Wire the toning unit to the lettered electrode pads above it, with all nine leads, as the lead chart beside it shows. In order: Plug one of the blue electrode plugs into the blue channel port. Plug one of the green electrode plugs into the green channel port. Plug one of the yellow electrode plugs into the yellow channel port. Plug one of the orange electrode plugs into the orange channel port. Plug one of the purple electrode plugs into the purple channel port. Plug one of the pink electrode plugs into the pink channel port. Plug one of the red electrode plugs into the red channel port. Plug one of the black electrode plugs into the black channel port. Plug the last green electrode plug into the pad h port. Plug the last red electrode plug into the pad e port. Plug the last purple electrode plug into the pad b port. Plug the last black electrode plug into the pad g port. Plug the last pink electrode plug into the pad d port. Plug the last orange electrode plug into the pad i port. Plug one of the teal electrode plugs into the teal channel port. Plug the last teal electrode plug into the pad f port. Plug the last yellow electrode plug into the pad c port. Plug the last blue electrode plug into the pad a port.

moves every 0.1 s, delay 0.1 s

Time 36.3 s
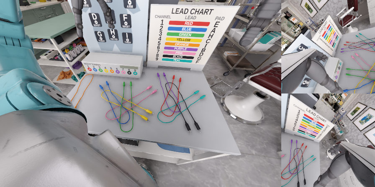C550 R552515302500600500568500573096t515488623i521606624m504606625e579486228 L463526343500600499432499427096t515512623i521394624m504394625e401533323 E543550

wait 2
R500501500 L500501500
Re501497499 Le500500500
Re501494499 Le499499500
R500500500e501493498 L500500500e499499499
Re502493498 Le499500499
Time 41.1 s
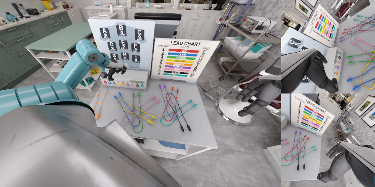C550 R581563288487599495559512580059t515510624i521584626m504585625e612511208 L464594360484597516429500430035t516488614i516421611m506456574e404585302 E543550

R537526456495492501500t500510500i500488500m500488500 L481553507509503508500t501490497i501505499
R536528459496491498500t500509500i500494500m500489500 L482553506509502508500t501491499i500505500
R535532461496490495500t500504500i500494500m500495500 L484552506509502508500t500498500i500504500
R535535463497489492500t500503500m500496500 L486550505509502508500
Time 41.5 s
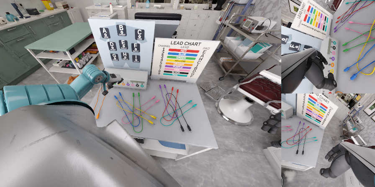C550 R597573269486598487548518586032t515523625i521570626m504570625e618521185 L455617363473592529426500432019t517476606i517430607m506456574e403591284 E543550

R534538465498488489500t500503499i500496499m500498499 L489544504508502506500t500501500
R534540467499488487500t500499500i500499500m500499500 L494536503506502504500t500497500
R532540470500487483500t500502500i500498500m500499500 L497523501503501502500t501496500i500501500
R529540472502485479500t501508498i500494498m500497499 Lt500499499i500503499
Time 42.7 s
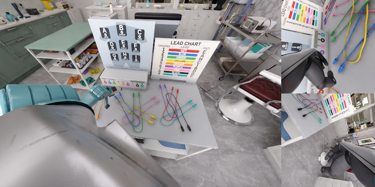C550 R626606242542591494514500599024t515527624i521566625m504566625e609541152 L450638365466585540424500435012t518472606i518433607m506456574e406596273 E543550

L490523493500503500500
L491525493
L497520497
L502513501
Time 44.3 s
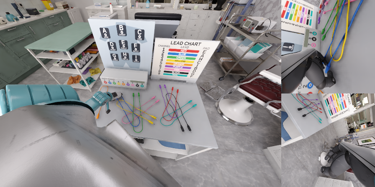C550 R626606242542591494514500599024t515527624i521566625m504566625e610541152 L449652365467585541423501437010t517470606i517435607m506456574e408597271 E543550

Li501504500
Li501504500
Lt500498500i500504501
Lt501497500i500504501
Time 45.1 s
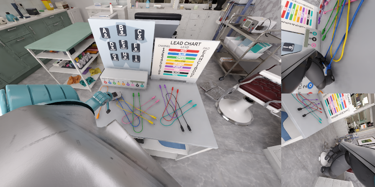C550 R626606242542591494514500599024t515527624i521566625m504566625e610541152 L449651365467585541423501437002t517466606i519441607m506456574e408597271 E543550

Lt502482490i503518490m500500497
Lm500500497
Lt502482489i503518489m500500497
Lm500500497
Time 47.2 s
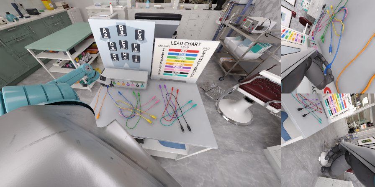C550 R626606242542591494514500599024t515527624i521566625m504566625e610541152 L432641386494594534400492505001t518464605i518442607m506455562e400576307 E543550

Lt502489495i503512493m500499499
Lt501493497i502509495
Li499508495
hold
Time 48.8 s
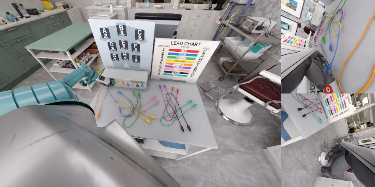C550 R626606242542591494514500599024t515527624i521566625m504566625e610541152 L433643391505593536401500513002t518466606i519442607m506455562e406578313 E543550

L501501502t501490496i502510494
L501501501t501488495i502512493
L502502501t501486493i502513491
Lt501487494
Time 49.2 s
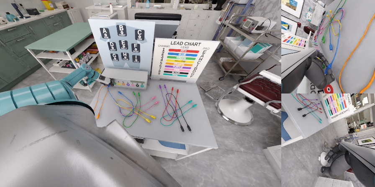C550 R626606242542591494514500599024t515527624i521566625m504566625e610541152 L433643392504593536401500513002t519465606i520442607m506455562e407579313 E543550

L500500502500501500500t501487493
L499499504501501500500t501485492i503515490
L499498505t501483491i503516489
L499498505502501500500t501482490i504517488
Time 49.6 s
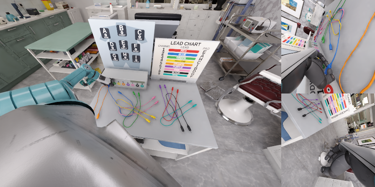C550 R626606242542591494514500599024t515527624i521566625m504566625e610541152 L433643392505593537401500514002t519465606i519442607m506455562e407579314 E543550

L499498505i504517488
L499499503
hold
hold
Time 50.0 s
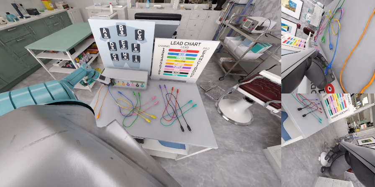C550 R626606242542591494514500599024t515527624i521566625m504566625e610541152 L433643393505592538401499516001t519465606i518442607m506455562e408579315 E543550

hold
hold
hold
hold
hold
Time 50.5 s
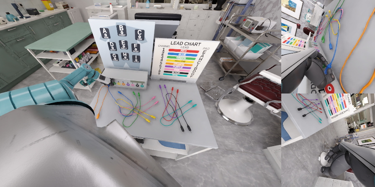C550 R626606242542591494514500599024t515527624i521566625m504566625e610541152 L433643393505592538401499516001t519465606i518442607m506455562e408579315 E543550

L498499506
L497498509
L498498511
L499498512t500484491
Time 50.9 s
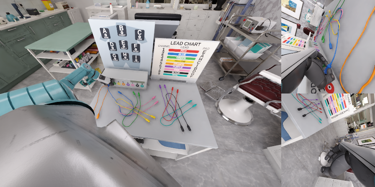C550 R626606242542591494514500599024t515527624i521566625m504566625e610541152 L433643394506593537401499516001t519464605i519442607m506455562e409579316 E543550

L499497513
L499497511
L499497511t501483490i503517490
L499497511
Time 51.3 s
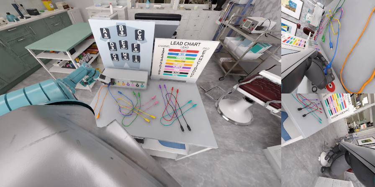C550 R626606242542591494514500599024t515527624i521566625m504566625e610541153 L433643396506593537401499516001t519464605i519442607m506455562e411578319 E543550

hold
hold
L499498504501499499500t499488494i501514493
L499500499t499496498i500505498
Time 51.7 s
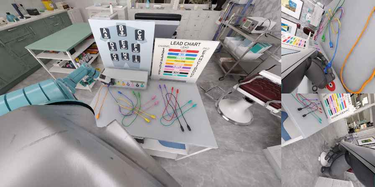C550 R626606242542591494514500599024t515527624i521566625m504566625e610541152 L433643396506592538401499516000t521464604i520441607m506455562e411578319 E543550

L500500498t500501500i499500500
Lt500501500i497499500
Lt500502500i499498499
L500498499t500503501
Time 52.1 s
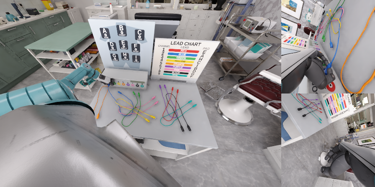C550 R626606242542591494514500599024t515527624i521566625m504566625e610541152 L433643395506592538401500515003t520465605i520439608m506455562e409579316 E543550

L499492496t499506500i499495499m500500502
L499485493500499500500t498506501i498494500m500501506
L502482489501494500500m500502507
L507482485502488500500t498502501i499498500m500501507e475495471
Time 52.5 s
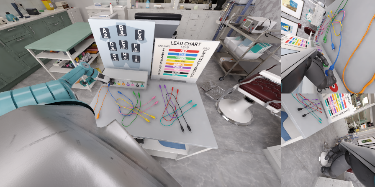C550 R626606242542591494514500599024t515527624i521566625m504566625e610541152 L433639393505592539401500513011t519471605i518434607m506456566e406578314 E543550

L513485483503480500500m500500506
L518489484504474500500
L522493485504473500500
L526495486504473500500m500500501
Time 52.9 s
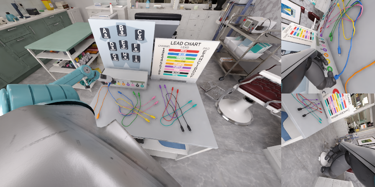C550 R626606242542591494514500599024t515527624i521566625m504566625e610541152 L438633386490590542402498482013t518472606i518433607m506457573e396576300 E543550

L527499487504473500500m500500501e508524481
L526501489504473500500e523542481
L524504492504472501500
R500500500 L522507494504471502500
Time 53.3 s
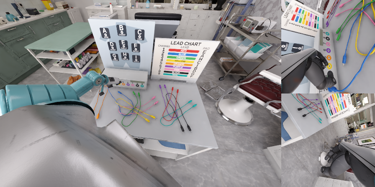C550 R626606242542591494514500599024t515527624i521566625m504566625e610541152 L449633381473588540417499445013t518472606i518433607m506457574e399585291 E543550

L518511496503474503500
L513514497503479503500
L507511498502487502500
hold
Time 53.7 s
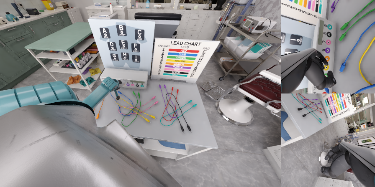C550 R626606242542591494514500599024t515527624i521566625m504566625e609541152 L455638378458585531441500419013t518472606i518433607m506457574e417602287 E543550

hold
L500515499
L501528498
L500529498
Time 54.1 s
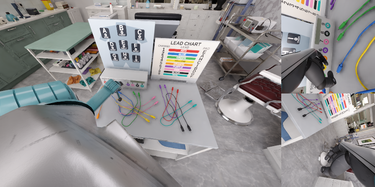C550 R626606242542591494514500599024t515527624i521566625m504566625e610541152 L455642378457585530442500418013t518472606i518433607m506457574e420604286 E543550

L500523500
L500517500
L500511500
hold
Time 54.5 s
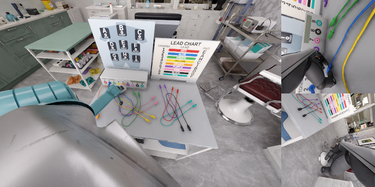C550 R626606242542591494514500599024t515527624i521566625m504566625e610541152 L455651378456585531442500418013t518472606i518433607m506457574e423606284 E543550

hold
Li499500501
hold
Lt500498501i500502501
Lt500495500i500505500
hold
Li501505500
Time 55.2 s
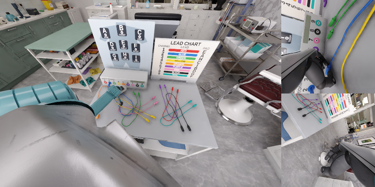C550 R626606242542591494514500599024t515527624i521566625m504566625e610541152 L455652378457585531442500418010t517471606i517435608m506457574e423606284 E543550

Li500505500
Lt500499500
L499502499t500498500i500504500
Lt500499500i500500501
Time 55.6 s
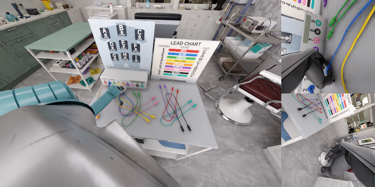C550 R626606242542591494514500599024t515527624i521566625m504566625e610541152 L455652378457585531442500418004t517467606i518440607m506457574e423606284 E543550

Lt501495497i501506497m500500499
Lt502488493i503512493m500500497
Lt503483490i504517489
Lm500500497
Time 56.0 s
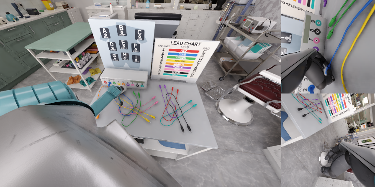C550 R626606242542591494514500599024t515527624i521566625m504566625e610541152 L455652378457585531442500418002t518466605i519441607m506457573e423606284 E543550

Lt502483491i502518490m500500497
Lm500500497
Lm500500497
L499499500t502482490m500500497
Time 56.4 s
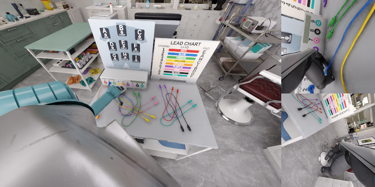C550 R626606242542591494514500599024t515527624i521566625m504566625e610541152 L455652378457585531442500418001t518465605i518442607m506457569e423606284 E543550

L500484499
L501466497t502484491i504516490m500500497
L503451493t501488493i503512492m500500497
L504444489499502500500t501492496i502509495
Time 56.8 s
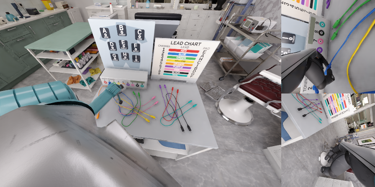C550 R626606242542591494514500599024t515527624i521566625m504566625e610541152 L456645377457585531442500418001t518465606i518442608m506456566e421605284 E543550

L505444485492511502500t500490495i502511494m500499498
L506447481486520504500t501488493i503512492
L506453475484526506500t501486492i503514491m500499499
L504461469484528508500t502484491i504516490
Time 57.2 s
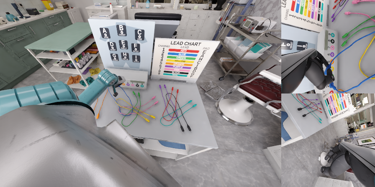C550 R626606242542591494514500599024t515527624i521566625m504566625e610541152 L458621371459587529430491429002t518465606i518442608m506456563e413598292 E543550

L499476461486530508500t502482489i504517488
L493493455489531506500t502482490
L487514453493529501500e482499454
L482531453497527497500t502483490e485503430
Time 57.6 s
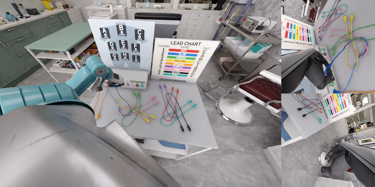C550 R626606242542591494514500599024t515527624i521566625m504566625e609541152 L458610355463588530409472469001t518465605i518442608m506455563e403588295 E543550

L480543458499524493500e489498421
L479548464500521490500t502485492i504516490e494491427
L480550470500520487500i503515490e498489444
L482549476501519486500t501488494i503512492e501492464
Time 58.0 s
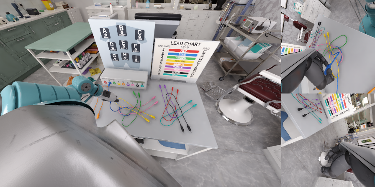C550 R626606242542591494514500599024t515527624i521566625m504566625e610541152 L451627337484591538402481504001t518465605i518442608m506455563e399587264 E543550

L487543484501514488500t501492497i502509495m500499499
L492536491500510491500t501493497i502508495
L497526496
L499517499500502499500m500500501
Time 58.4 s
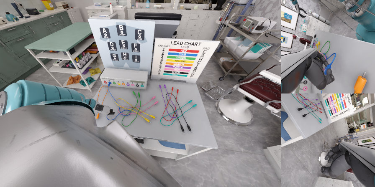C550 R626606242542591494514500599024t515527624i521566625m504566625e610541152 L446646329509592539403499525002t518465606i519442608m506454562e400586254 E543550

L500510499
L500506500
L500503500
hold
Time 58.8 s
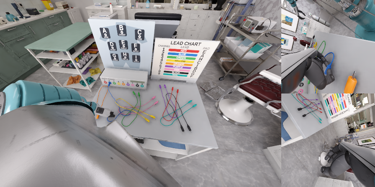C550 R626606242542591494514500599024t515527624i521566625m504566625e610541152 L446651329511591539404500526002t518466606i519442608m506454563e401588254 E543550

L500501500t500491495i501510494
Lt500492496i501509495
Lt500493497i501508496
Lt500498499i501503499
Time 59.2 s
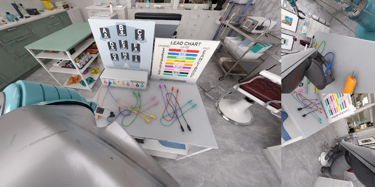C550 R626606242542591494514500599024t515527624i521566625m504566625e610541152 L446651329511591539404500527002t518466606i518442607m506454563e401588254 E543550

Lt500501500i501500500
Lt500502500i500499500
Lt500502500i500498500
Lt500503500i500497500
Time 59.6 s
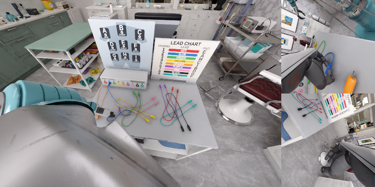C550 R626606242542591494514500599024t515527624i521566625m504566625e610541152 L446651329511591539404500527004t518467606i519442607m506454563e401588254 E543550

Lt500505500i500492500m500501502
Lt500506501i499491501m500501505
Lt500503500i498491501m500500506
Lm500500506
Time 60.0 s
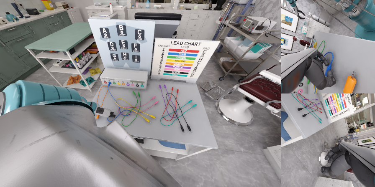C550 R626606242542591494514500599024t515527624i521566625m504566625e610541152 L446651329511591539404500527012t518472606i519435607m506455565e401588254 E543550

Li498496501m500500505
L500500500t500498500i500501500m500501505
Lt500495499i501505499m500501502
Lt500492497i501509497m500501497
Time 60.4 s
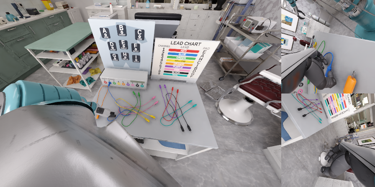C550 R626606242542591494514500599024t515527624i521566625m504566625e610541152 L446651329511591539404500527015t518473606i517431607m506456572e401588254 E543550

L500498500t500492497i501509497m500500497
L500489500t500504501i500498501m500500502
L501480502500499500500m500500502
L507474509501495500500m500500502
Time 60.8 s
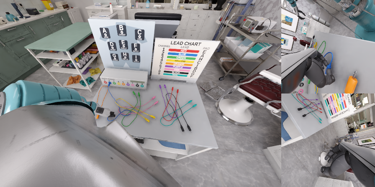C550 R626606242542591494514500599024t515527624i521566625m504566625e610541152 L446649329511591539404500527004t518466604i518439605m506457571e400587254 E543550

L515473517502490500500m500500502
L526475530503485499500
L534480540503481499500e518525523
L538484545504479500500e527532530
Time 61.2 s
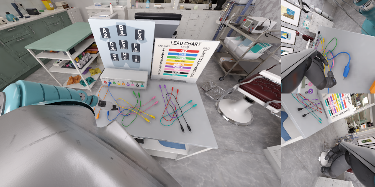C550 R626606242542591494514500599024t515527624i521566625m504566625e610541152 L452638336505590542401500513013t518473606i518434607m506457574e401588257 E543550

L540488546504480500500e534534535
L541492547504481500500e541533538
L540495547504480500500e549531537
L539500545504479500500e556527533
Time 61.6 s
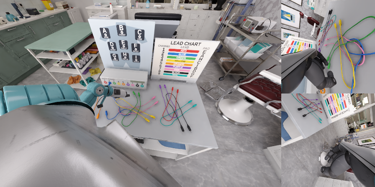C550 R626606242542591494514500599024t515527624i521566625m504566625e610541152 L468633357492588546401499483013t518473606i518433607m506457574e415602272 E543550

L536506542504479501500e559521527
L529512533503482501500
L521516522502486501500e535507509
L511513510502492501500e516503504
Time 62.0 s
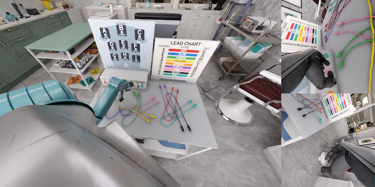C550 R626606242542591494514500599024t515527624i521566625m504566625e609541152 L482635374477586546411500455013t518473606i518433607m506457574e438611284 E543550

L504506503e504501500
Le500500499
L500501499
hold
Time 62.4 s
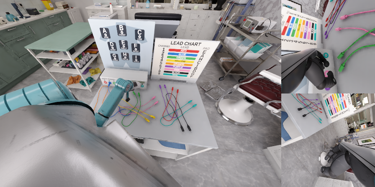C550 R626606242542591494514500599024t515527624i521566625m504566625e610541152 L485638378473585546414500449013t518473606i518433607m506457574e442612285 E543550

hold
hold
L500501499
hold
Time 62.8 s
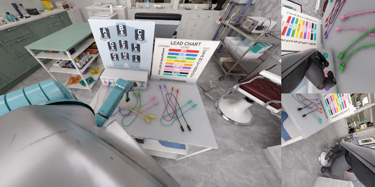C550 R626606242542591494514500599024t515527624i521566625m504566625e610541152 L485639377473585546414500449013t518473606i518433607m506457574e442612285 E543550

hold
hold
L500513499500502500500
L501525499499504500500
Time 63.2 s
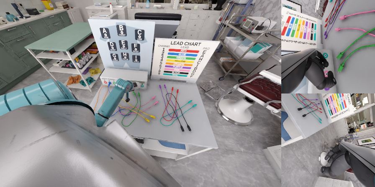C550 R626606242542591494514500599024t515527624i521566625m504566625e610541152 L485639377473585546414500449013t518473606i518433607m506457574e442612285 E543550

L500528499
L500524500500501500500
L500517500
L500510500
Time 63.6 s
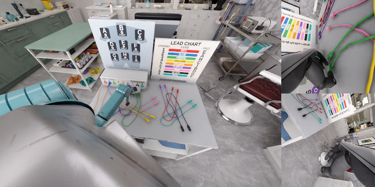C550 R626606242542591494514500599024t515527624i521566625m504566625e610541152 L485650377474585546412500452013t518473606i518433607m506457574e441612284 E543550

L500505499
hold
hold
Li499500501
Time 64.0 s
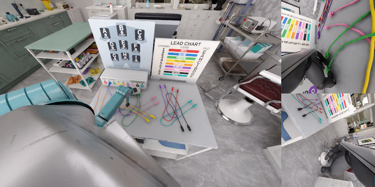C550 R626606242542591494514500599024t515527624i521566625m504566625e610541152 L485652377474585546412500452013t517473606i518433607m506457574e441612283 E543550

Lt500495501i500504501
L500501500t500495500
Li500505500
Li501505500
